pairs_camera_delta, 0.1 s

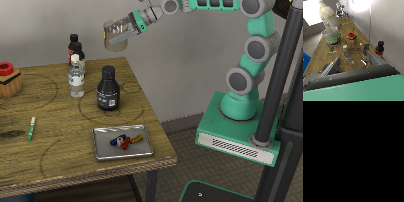R -161 -264 1655, -89 44 11, -19 -59 79, 97. Camera 1005, 6 -81 -58

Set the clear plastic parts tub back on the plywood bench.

position x=-23 y=+32 z=+54 rotation rx=-0.1 ry=+1.2 rz=+0.9 grip=-10
